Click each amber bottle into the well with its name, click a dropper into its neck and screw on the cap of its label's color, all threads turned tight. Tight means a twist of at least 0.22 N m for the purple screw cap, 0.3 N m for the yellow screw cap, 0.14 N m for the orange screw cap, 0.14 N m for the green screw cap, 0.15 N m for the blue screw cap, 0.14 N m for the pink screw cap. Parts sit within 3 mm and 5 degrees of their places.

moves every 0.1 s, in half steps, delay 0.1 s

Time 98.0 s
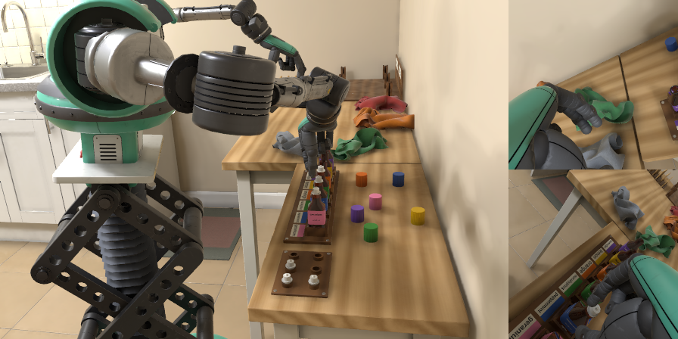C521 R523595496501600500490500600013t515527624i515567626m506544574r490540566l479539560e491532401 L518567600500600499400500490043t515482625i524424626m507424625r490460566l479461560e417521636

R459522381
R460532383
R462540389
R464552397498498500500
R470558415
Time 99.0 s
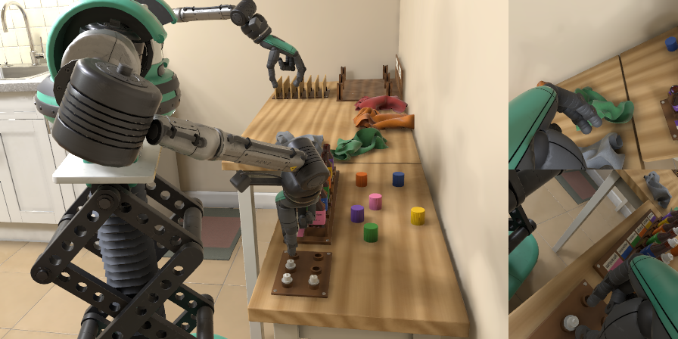C521 R509616455500600500489500599013t515527624i515567626m506544574r490540566l479539560e458531383 L518567600500600499400500490043t515482625i524424626m507424625r490460566l479461560e417521636

hold
hold
hold
R502514500
R502530500
R500536500
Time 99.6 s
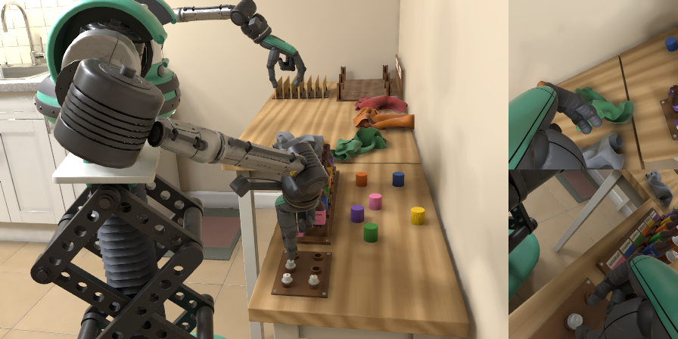C521 R509617455501600500489500599013t515527624i515567626m506544574r490540566l479539560e458531383 L518567600500600499400500490043t515482625i524424626m507424625r490460566l479461560e417521636

R500530500
R498518500
hold
hold
R500498500t500503500i500496500
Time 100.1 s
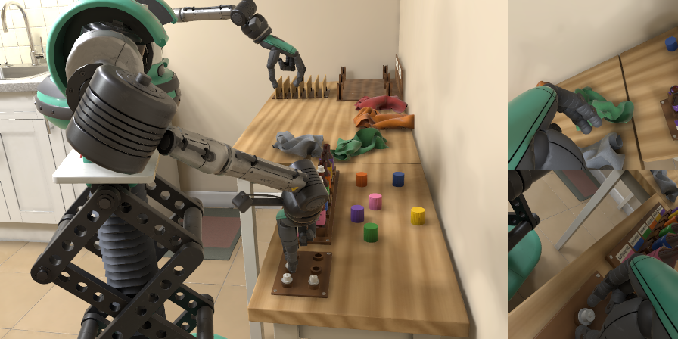C521 R509624455500600500489500599013t515527624i515567626m506544574r490540566l479539560e461533384 L518567600500600499400500490043t515482625i524424626m507424625r490460566l479461560e417521636

Rt500505500i500494500
Ri500493500
Rt500504500i501493500
Rt500504500i501493500
Rt500504500i500498499
